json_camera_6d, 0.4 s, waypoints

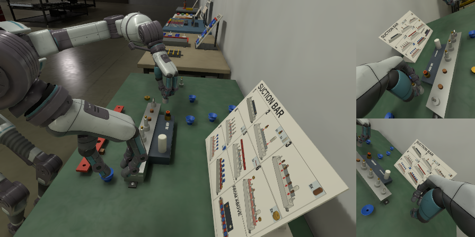R -129 100 410, -5 84 54, 95 -12 28, 18, tips 21 39 153, 34 77 154, 9 77 154. L -54 -110 862, -5 83 55, -72 -41 56, 0, tips 21 -46 152, 34 -69 155, 8 -63 153. Base. Camera 497, 5 -84 -54
{"right": {"position": [-0.129, 0.100, 0.410], "rotation": [-0.298, -0.529, 0.795, 0.953, -0.120, 0.277], "gripper": 0.018, "thumb": [0.021, 0.039, 0.153], "index": [0.034, 0.077, 0.154], "middle": [0.009, 0.077, 0.154]}, "left": {"position": [-0.054, -0.110, 0.862], "rotation": [-0.691, 0.369, -0.621, -0.721, -0.411, 0.558], "gripper": 0.000, "thumb": [0.021, -0.046, 0.152], "index": [0.034, -0.069, 0.155], "middle": [0.008, -0.063, 0.153]}, "base": [0.000, 0.000, 0.000]}

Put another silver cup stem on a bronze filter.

{"right": {"position": [-0.128, 0.100, 0.410], "rotation": [-0.298, -0.529, 0.795, 0.953, -0.121, 0.277], "gripper": 0.018, "thumb": [0.021, 0.038, 0.153], "index": [0.034, 0.078, 0.154], "middle": [0.009, 0.077, 0.154]}, "left": {"position": [-0.099, -0.068, 0.794], "rotation": [-0.697, 0.361, -0.620, -0.716, -0.411, 0.565], "gripper": 0.000, "thumb": [0.023, -0.056, 0.150], "index": [0.032, -0.062, 0.152], "middle": [0.008, -0.062, 0.153]}, "base": [0.000, 0.000, 0.000]}
